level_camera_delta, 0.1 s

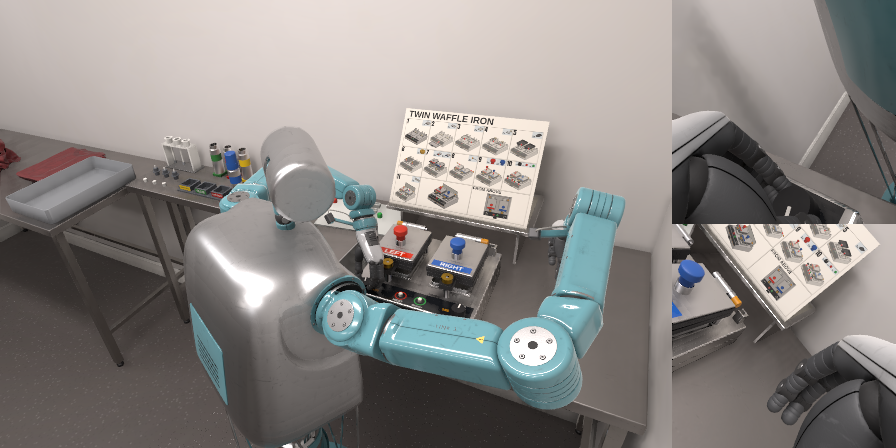R 392 619 748, 0 100 0, 27 0 96, 34, tips 15 22 125, 23 71 126, 6 71 125. L 7 805 969, -21 97 -10, -50 -2 87, 23, tips 21 -29 124, 15 -69 124, 3 -65 124. Base. Camera 909, -5 54 84, 100 9 0

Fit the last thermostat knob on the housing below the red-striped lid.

R500500500500500500501t500500500m500500500 L499506501500500500485t500450469i505530488m502523488 B500500500
